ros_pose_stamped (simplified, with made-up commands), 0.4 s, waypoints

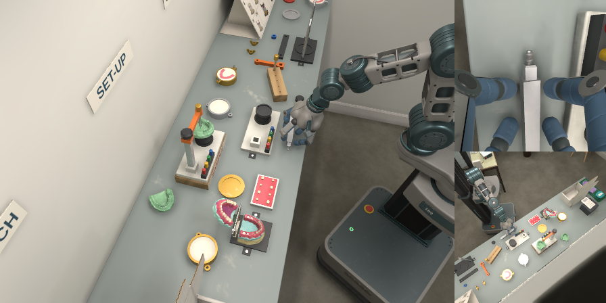R 278 -492 25, 16 -24 -96, -23 -95 20, 46, tips 0 -33 157, 33 0 158, 0 32 158, -32 0 157. Base. Camera 945 -125 947, -40 -42 -82, -72 70 0
pose: {position: {x: 0.2785, y: -0.4925, z: 0.0249}, orientation: {x: 0.983, y: -0.106, z: 0.092, w: 0.114}}
gripper: {position: 0.0460}
thumb: {thumb_x: 0.0000, thumb_y: -0.0326, thumb_z: 0.1573}
index: {index_x: 0.0326, index_y: 0.0000, index_z: 0.1577}
middle: {middle_x: 0.0000, middle_y: 0.0324, middle_z: 0.1579}
ring: {ring_x: -0.0320, ring_y: 0.0000, ring_z: 0.1573}
base: {forward: 0.0000, left: 0.0000, turn_left: 0.000}

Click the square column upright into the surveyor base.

pose: {position: {x: 0.2811, y: -0.4936, z: 0.0223}, orientation: {x: 0.993, y: -0.103, z: 0.032, w: 0.044}}
gripper: {position: 0.0439}
thumb: {thumb_x: 0.0000, thumb_y: -0.0306, thumb_z: 0.1579}
index: {index_x: 0.0290, index_y: 0.0000, index_z: 0.1578}
middle: {middle_x: 0.0000, middle_y: 0.0288, middle_z: 0.1579}
ring: {ring_x: -0.0304, ring_y: 0.0000, ring_z: 0.1580}
base: {forward: 0.0001, left: 0.0000, turn_left: 0.000}
